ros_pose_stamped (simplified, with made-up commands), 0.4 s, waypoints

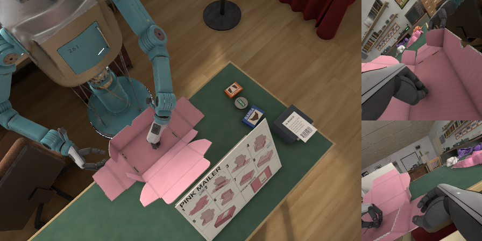R 494 -251 848, 49 80 -35, 85 -52 1, 20, tips 15 29 125, 21 65 125, 4 63 125. L 594 -41 816, 3 -6 -100, -37 93 -7, 0, tips 11 -45 121, 18 -47 124, 4 -49 124. Base. Camera 997 -142 1949, -33 20 -92, 68 72 -9
right_pose: {position: {x: 0.4936, y: -0.2509, z: 0.8483}, orientation: {x: -0.715, y: -0.404, z: -0.499, w: 0.277}}
right_gripper: {position: 0.0201}
right_thumb: {thumb_x: 0.0151, thumb_y: 0.0290, thumb_z: 0.1246}
right_index: {index_x: 0.0208, index_y: 0.0654, index_z: 0.1250}
right_middle: {middle_x: 0.0041, middle_y: 0.0627, middle_z: 0.1253}
left_pose: {position: {x: 0.5945, y: -0.0408, z: 0.8162}, orientation: {x: -0.189, y: 0.981, z: -0.032, w: 0.008}}
left_gripper: {position: 0.0000}
left_thumb: {thumb_x: 0.0106, thumb_y: -0.0447, thumb_z: 0.1210}
left_index: {index_x: 0.0182, index_y: -0.0470, index_z: 0.1241}
left_middle: {middle_x: 0.0038, middle_y: -0.0494, middle_z: 0.1243}
base: {forward: 0.0000, left: 0.0000, turn_left: 0.000}

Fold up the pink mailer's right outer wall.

right_pose: {position: {x: 0.4660, y: -0.2729, z: 0.7933}, orientation: {x: -0.667, y: -0.273, z: -0.627, w: 0.294}}
right_gripper: {position: 0.0059}
right_thumb: {thumb_x: 0.0152, thumb_y: 0.0369, thumb_z: 0.1246}
right_index: {index_x: 0.0207, index_y: 0.0590, index_z: 0.1250}
right_middle: {middle_x: 0.0041, middle_y: 0.0546, middle_z: 0.1253}
left_pose: {position: {x: 0.5939, y: -0.0375, z: 0.8064}, orientation: {x: -0.191, y: 0.981, z: -0.025, w: 0.005}}
left_thumb: {thumb_x: 0.0185, thumb_y: -0.0694, thumb_z: 0.1100}
left_index: {index_x: 0.0186, index_y: -0.0298, index_z: 0.1150}
left_middle: {middle_x: 0.0051, middle_y: -0.0406, middle_z: 0.1195}
base: {forward: 0.0000, left: 0.0006, turn_left: 0.000}
